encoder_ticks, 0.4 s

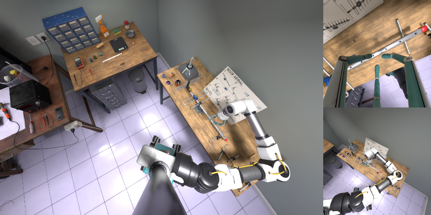R joints 68 67 -61 111 -97 97 49, 452 -288 116, 1 3 -100, -99 15 -1, 36, tips 0 -25 199, 20 12 199, -21 12 199. Torso joints 336. Base. Camera 70 11 1035, 33 14 -93, 36 -93 -1
2817,2811,1350,3306,946,3150,2610,36,0,-25,199,20,12,199,-21,12,199,336,0,0,2048

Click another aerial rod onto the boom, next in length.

2734,3072,1356,3402,1014,3031,2484,36,0,-25,199,21,12,199,-21,12,199,336,0,0,2048
